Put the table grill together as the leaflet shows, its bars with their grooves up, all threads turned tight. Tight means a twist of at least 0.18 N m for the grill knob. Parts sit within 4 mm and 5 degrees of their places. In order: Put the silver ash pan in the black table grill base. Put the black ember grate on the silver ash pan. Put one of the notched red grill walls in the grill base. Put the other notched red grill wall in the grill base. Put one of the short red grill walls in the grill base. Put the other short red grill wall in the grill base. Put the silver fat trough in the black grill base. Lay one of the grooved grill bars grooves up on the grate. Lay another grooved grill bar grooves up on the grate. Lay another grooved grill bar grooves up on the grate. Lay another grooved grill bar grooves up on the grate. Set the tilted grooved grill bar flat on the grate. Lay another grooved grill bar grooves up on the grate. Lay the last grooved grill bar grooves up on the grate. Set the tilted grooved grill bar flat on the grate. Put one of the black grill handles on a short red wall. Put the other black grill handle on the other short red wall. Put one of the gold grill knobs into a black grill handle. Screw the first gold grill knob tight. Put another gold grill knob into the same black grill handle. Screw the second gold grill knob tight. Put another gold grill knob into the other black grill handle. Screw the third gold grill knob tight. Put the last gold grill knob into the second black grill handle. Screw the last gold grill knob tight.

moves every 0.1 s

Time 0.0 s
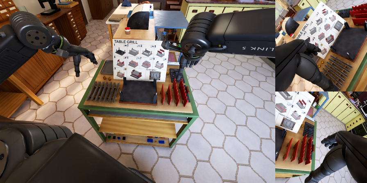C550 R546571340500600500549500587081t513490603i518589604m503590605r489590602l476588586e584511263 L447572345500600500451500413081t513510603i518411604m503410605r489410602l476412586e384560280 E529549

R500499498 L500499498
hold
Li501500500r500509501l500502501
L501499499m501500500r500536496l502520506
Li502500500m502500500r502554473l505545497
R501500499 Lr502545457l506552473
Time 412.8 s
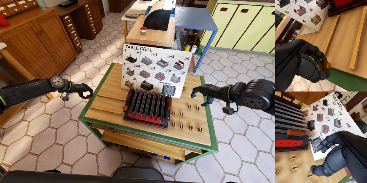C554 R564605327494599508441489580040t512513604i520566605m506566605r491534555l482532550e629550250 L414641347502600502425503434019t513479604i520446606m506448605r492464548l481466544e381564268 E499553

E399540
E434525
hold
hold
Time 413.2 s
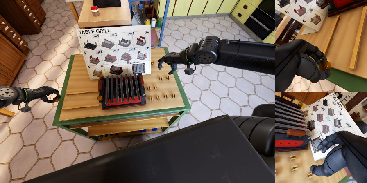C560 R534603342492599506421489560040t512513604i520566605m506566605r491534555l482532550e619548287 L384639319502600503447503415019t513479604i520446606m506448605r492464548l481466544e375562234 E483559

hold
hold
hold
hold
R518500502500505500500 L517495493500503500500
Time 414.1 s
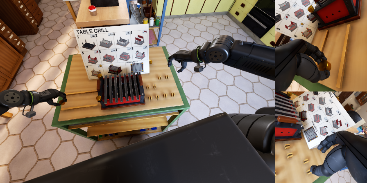C560 R548603346492599507430489571040t512513604i520566605m506566605r491534555l482532550e622552278 L401635312501600503438503422019t512478604i520446606m506447606r492464548l481466544e374560229 E482559

R517500503 L564486476500513499500
L564486476500513499500e499493500
L564485476500513499500
L564485476499513499500
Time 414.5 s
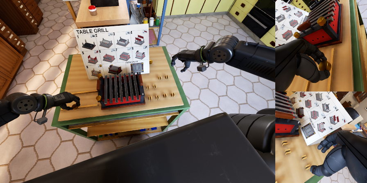C560 R551603346493599507432490572040t512513604i520566605m506566605r491534555l482532550e623553275 L423630304502600503427503432019t512478604i520446606m506447606r492464548l481466544e373557228 E482559

L565484478499513499500t502493499m499503499
L566485483499513499500
L567485489500513499500
L567485498500514500500e512504548
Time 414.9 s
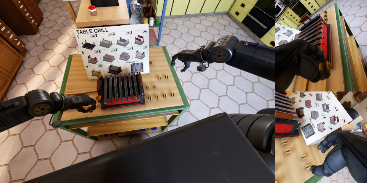C560 R551603346493599507432490572040t512513604i520566605m506566605r491534555l482532550e623553275 L446625299503600502417503444019t513479604i520446606m505448606r492464548l481466544e375558236 E482559

L566484506500514500500e518503557
L565484514500514500500e525503563
L563485519500513499500e531501563
L562485523500513499500e537500562
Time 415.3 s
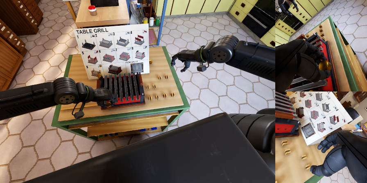C560 R551603346493599507432490572040t512513604i520566605m506566605r491534555l482532550e623554275 L469620305502600501409503459019t513479604i520446606m505448606r492464548l481466544e382559257 E482559

L562484525501513499500e542499559
L562484525501513499500e547499555
L561485525501512499500e550497550
L560486525500512499500
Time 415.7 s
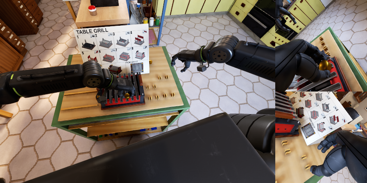C560 R551603346493599507432490572040t512513604i520566605m506566605r491534555l482532550e623553274 L491615314503600500404503474019t513479604i520446606m505448606r492464548l481466544e398558277 E482559

L558489525501512499500
L547503520501510499500
L533516514501507499500
L516517507
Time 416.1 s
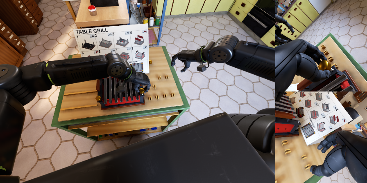C560 R550603346492599507432490572040t512513604i520566605m506566605r491534555l482532550e622553274 L507616320503600500401503485019t513479604i520446606m505448606r492464548l481466544e414561288 E482559

L506510502
hold
L499500499501500500500
hold
hold
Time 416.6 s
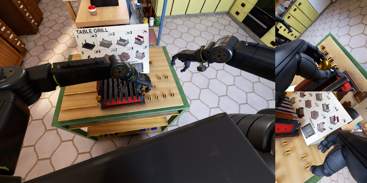C560 R550603346492599507432489572040t512513604i520566605m506566605r491534555l482532550e623553274 L508618321503600500401503486019t513479604i520446606m505448606r492464548l481466544e417563288 E482559

L497500500499500498500
L496501501499500497500
L496502501499500497500
L498503500
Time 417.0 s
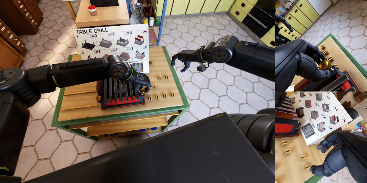C560 R550603346492599507432489572040t512513604i520566605m506566605r491534555l482532550e623553274 L507618322506600499401506486019t513479604i520446606m505448606r492464548l481466544e416564288 E482559

L499503499
L500504499
L500504499
L499504499
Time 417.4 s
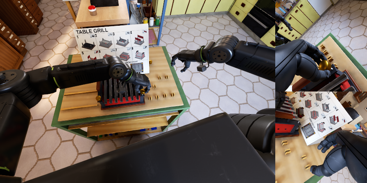C560 R550603346492599507432489572040t512513604i520566605m506566605r491534555l482532550e623553274 L507620322506600499401506486019t513479604i520446606m505448606r492464548l481466544e416565287 E482559

L499504498
L499504498
L499504499
L499503499
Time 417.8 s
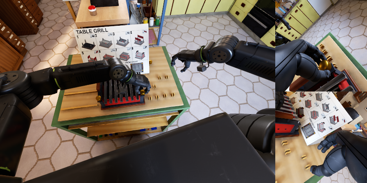C560 R550603346492599507432489572040t512513604i520566605m506566605r491534555l482532550e623553274 L507622322506600499401506486019t513479604i520446606m505448606r492464548l481466544e416566287 E482559

L499502499
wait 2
Lt500496499i499503499m500501499
Lt500501500i500501500m500501500
Li500499500m500499500
Lt500502500i500498500m500498500
Lt500502500i500498500m500497500
Lt500503500i500497500m500497500
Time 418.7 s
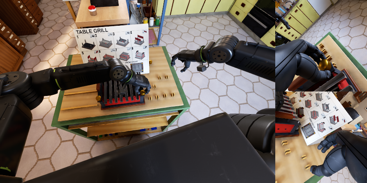C560 R550603346492599507432489572040t512513604i520566605m506566605r491534555l482532550e623553274 L507622322506600499401506486023t513480604i520443606m505446606r492464548l481466544e416567287 E482559

Lt500507500i500492500m500490500r500500501l500501502
Lt500505500r500500503l501502503
Lt500503500r500502505
Li499499500r500501503l501501502
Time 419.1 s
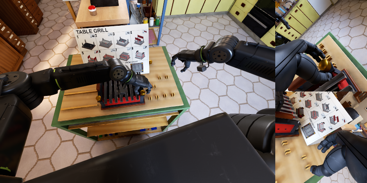C560 R550603346492599507432489572040t512513604i520566605m506566605r491534555l482532550e623553274 L507622322506600499401506486037t513485604i521436606m505437606r492465551l482467547e416567287 E482559

hold
Lr500500502l500500501
L499500504500500501500i500500499l500500502
L498501513501500503500
L493502516502500503500r500500501e506495504
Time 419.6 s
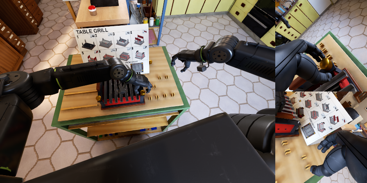C560 R550603346492599507432489572040t512513604i520566605m506566605r491534555l482532550e623553275 L506623324505600499401505486037t513486604i520436605m505436606r492465554l482468549e417567288 E482559

L486501510r500501501l500500501
L485500496
L491499482
L499499473
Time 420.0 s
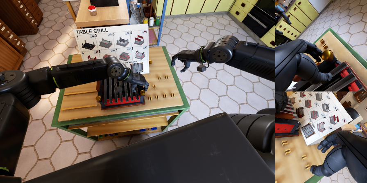C560 R550603346492599507432490572040t512513604i520566605m506566605r491534555l482532550e623553274 L502623324503600501401504485038t513486604i519434605m505436606r492466555l482468550e415565287 E482559

L503500468
L510500473i501507500
L523500487i501507500m501504499
L525499508i500502500m501506499
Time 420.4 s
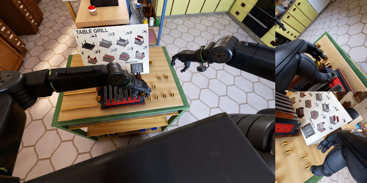C560 R550603346492599507432489572040t512513604i520566605m506566605r491534555l482532550e623554275 L506623317503600501401503485037t513486604i520437605m505435606r492466555l482468550e414565287 E482559

L517499529
L496499533i500499500m500501500
L475499522t496497500i500499500e490499496
L470500503501500500500t495493499m500499500
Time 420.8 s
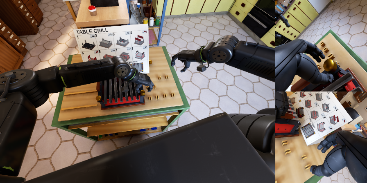C560 R550603346492599507432489572040t512513604i520566605m506566605r491534555l482532550e622553274 L507623326503600500401503486038t514487605i520437605m505437605r492466555l482468550e419566289 E482559

L480499485t498497500
L494499473t500499500
L502500467
L511500473i501507500
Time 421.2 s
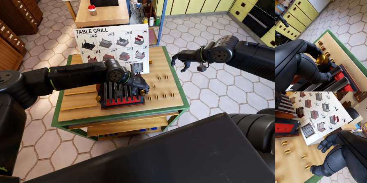C560 R550603346492599507432489572040t512513604i520566605m506566605r491534555l482532550e623553274 L503623319503600501401503485040t512485604i520432605m504432606r492466555l482468550e413564286 E482559

L523500487i500506500m501505499
L525499508i500501500m501506499
L516499529m500502500
L496499533
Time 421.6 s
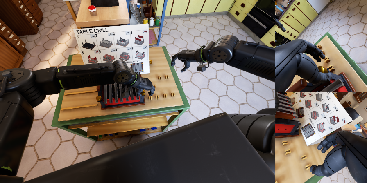C560 R550603346492599507432489572040t512513604i520566605m506566605r491534555l482532550e623553275 L510623321502600501401502486038t516488605i520437605m505437605r492466555l482468550e420565289 E482559

L475499523m500499500e491500496
L471500503t495494499
L480499485t499498500
L494499473
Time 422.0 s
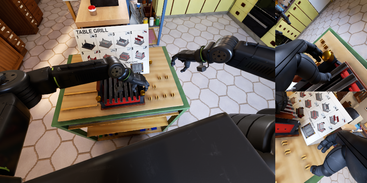C560 R550603346492599507432490572040t512513604i520566605m506566605r491534555l482532550e623553274 L503623324503600501401503486037t512485604i519435605m505436605r492466555l482468550e415565287 E482559

L502500468
L511500473i501507500
L523500487i500506500m501505500
L525499508i500501500m501506499
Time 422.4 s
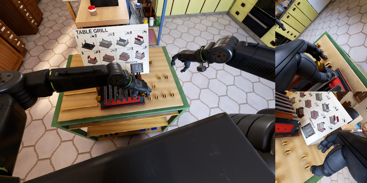C560 R550603346492599507432489572040t512513604i520566605m506566605r491534555l482532550e623554275 L506623317503600501401503485036t512485605i520437605m505435605r492466555l482468550e415565287 E482559

L516499529m500502500
L496499533e510501504
L475499523m500499500e490499496
L471499503t495493499
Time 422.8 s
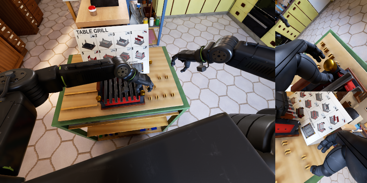C560 R550604346492599507432489572040t512513604i520566605m506566605r491534555l482532550e622553275 L507623326503600500401503486037t514487605i520437605m505437605r492466555l482468550e419566289 E482559

L480499485t499498500
L494499473
L502500468
L511500473i501507500
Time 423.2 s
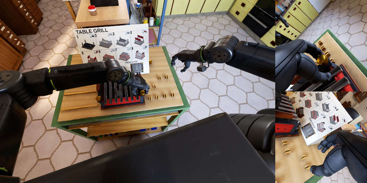C560 R550603346492599507432489572040t512513604i520566605m506566605r491534555l482532550e623553274 L503623319503600501401503485040t512485605i520432606m505432606r492466555l482468550e413565286 E482559

L523500487i500506500
L525499508i500501500m500506499
L516499529m500502500
L496499533e510501504
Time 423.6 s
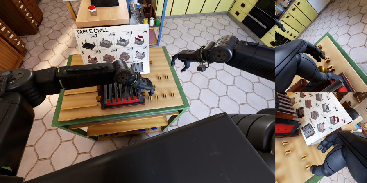C560 R550603346492599507432489572040t512513604i520566605m506566605r491534555l482532550e623553275 L510623321502600501401502486038t516488605i520437606m505437605r492466555l482468550e420566289 E482559

L475499523m500499500e490499496
L471500503t495493499
L480499485t499498499
L494499473
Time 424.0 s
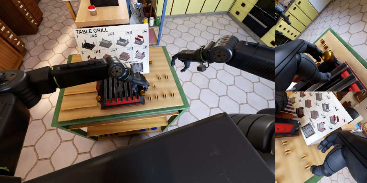C560 R550603346492599507432490572040t512513604i520566605m506566605r491534555l482532550e623553274 L503623324503600501401503486036t512484604i519435606m505436605r492466555l482468550e415565287 E482559

L502499468
L511499473i501507499
L522500487i500506499m501505499
L525500508i500501500
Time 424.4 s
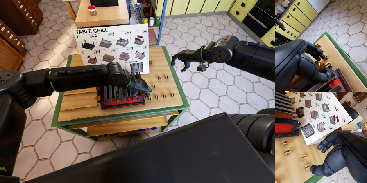C560 R550603346492599507432489572040t512513604i520566605m506566605r491534555l482532550e623554275 L506623317503600501401503485036t512484604i520437605m505435605r492466555l482468550e414565287 E482559

L516500529m500502500
L496499533
L475499523e490498496
L471499503t495494500m500499500e479497491
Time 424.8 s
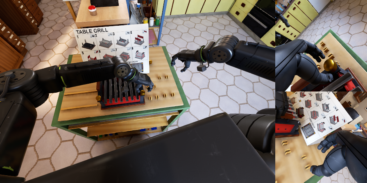C560 R550603346492599507432489572040t512513604i520566605m506566605r491534555l482532550e622553274 L507623326503600500401503486037t513486604i520437605m505437605r492466555l482468550e419566289 E482559

L480499485t499498500e481496492
L494499473e485497493
L502500468t501500500e491497496
L511499473i501507499
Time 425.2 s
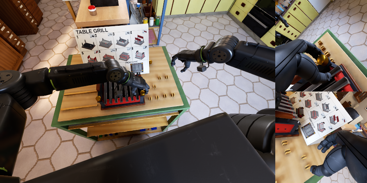C560 R550603346492599507432489572040t512513604i520566605m506566605r491534555l482532550e623553274 L503623319503600501401503485040t512484604i520432606m504432606r492466555l482468550e413564286 E482559

L523500487i500506499m501505499
L525499508i500501500m501506499
L516500529m500502500
L500499534
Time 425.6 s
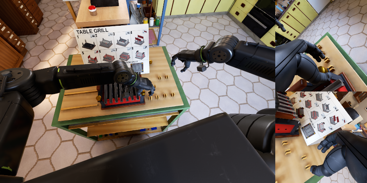C560 R550603346492599507432489572040t512513604i520566605m506566605r491534555l482532550e623553275 L510623321502600500401502486038t516487605i520437605m506437605r492466555l482468550e420565289 E482559

L487499524m500499500
L485500511t494493500
L489499502t498498500
hold
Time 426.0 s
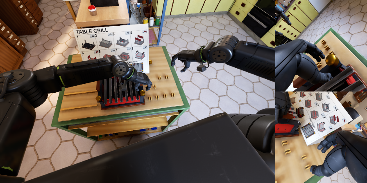C560 R550603346492599507432490572040t512513604i520566605m506566605r491534555l482532550e623553274 L506623327503600501401503486036t512485604i520437605m506436605r492466555l482468550e419566288 E482559

L498499498t501500500
hold
hold
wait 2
L499499498
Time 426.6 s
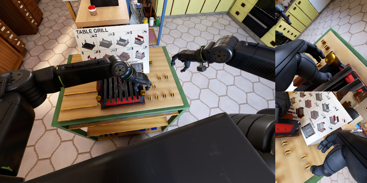C560 R550603346492599507432489572040t512513604i520566605m506566605r491534555l482532550e623553274 L506623327503600501401503486036t513485604i520437605m506436605r492466555l482468550e418566288 E482559

hold
hold
L499500499
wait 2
L492499498
L485499495e488497495
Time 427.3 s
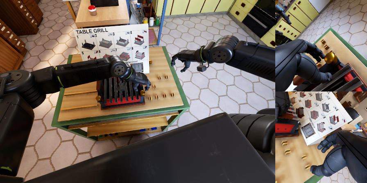C560 R550603346492599507432489572040t512513604i520566605m506566605r491534555l482532550e623553274 L504623326503600501401503486036t513485604i520437605m506436605r492466555l482468550e418566288 E482559

L487499486e486496494
L494500477e488495495
L501500470
L506500467
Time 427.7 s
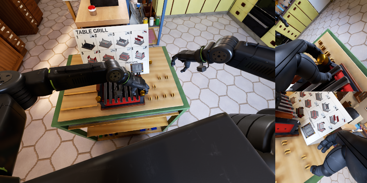C560 R550604346492599507432490572040t512513604i520566605m506566605r491534555l482532550e622553274 L503623319503600501401503485041t513485604i520431606m505431606r492466555l482468550e413565285 E482559

L516499479i501509499m500502500
L526499496m501507500
L522500519i500501500
L508500534i500499500m500501500
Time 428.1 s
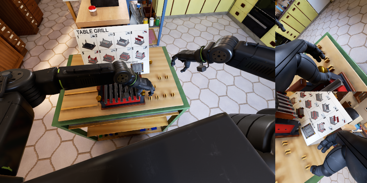C560 R550603346492599507432489572040t512513604i520566605m506566605r491534555l482532550e623553275 L510624320502600501401502486037t515487605i520438605m506437606r492466555l482468550e419565289 E482559

L485500529
L470499515t494495500e483499493
L474499493
L487498478t499499500
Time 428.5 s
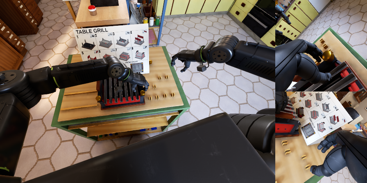C560 R550603346493599507432490572040t512513604i520566605m506566605r491534555l482532550e623553274 L502623324503600501401503486037t512485605i519434605m505437605r492466555l482468550e415565287 E482559

L499499469
L505500468i501506500
L516500479i501509500
L526500496i500504500m501507499
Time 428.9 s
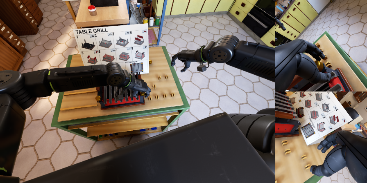C560 R550603346492599507432489572040t512513604i520566605m506566605r491534555l482532550e623554274 L506623316503600501401503485036t512484605i520437605m505435606r492466555l482468550e413564286 E482559

L522499519i500501500
L508499534i500499500m500501500e521502509
L485499529
L470499514i500499500m500499500
